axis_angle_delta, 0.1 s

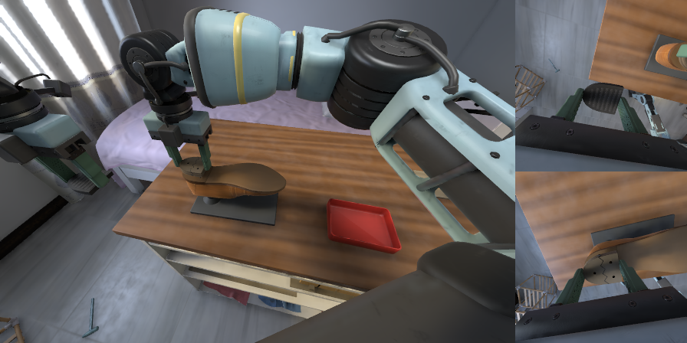R 553 27 143, 0 1 -100, -45 -89 0, 62. L 531 220 176, 0 -2 -100, -46 -89 2, 62. Base. Head -18 45. Camera 215 -25 417, 67 -22 -71, -31 -95 0

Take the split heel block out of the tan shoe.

right position: -0.3 -1.5 2.8; gripper: 5.2
left gripper: 5.2
base: 0.0 0.0 0.0
